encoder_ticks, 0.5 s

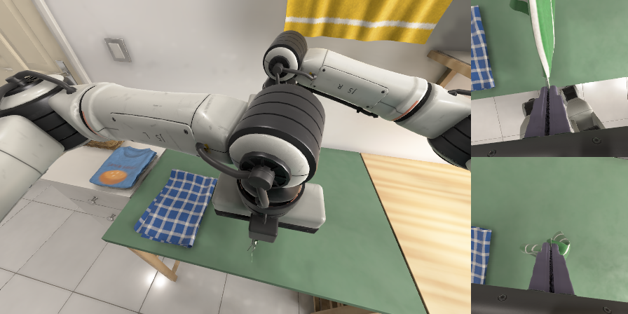R joints 89 23 -78 90 -103 101 76, 530 -102 1001, 20 -7 -98, -22 -98 3, 2. L joints 93 5 -80 118 -90 97 101, 287 -48 1001, 12 -7 -99, -21 -98 4, 2. Torso joints 369. Base. Head 0 45. Camera 152 0 1340, 71 0 -71, 0 -100 0
3063,2311,1161,3068,875,3194,2917,2,3111,2102,1141,3393,1026,3151,3199,2,369,0,0,2048,2049,2559

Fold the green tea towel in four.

3080,2176,1133,2968,835,3190,2953,1,3091,2259,1161,3501,1025,3145,3143,0,369,0,0,2048,2049,2559
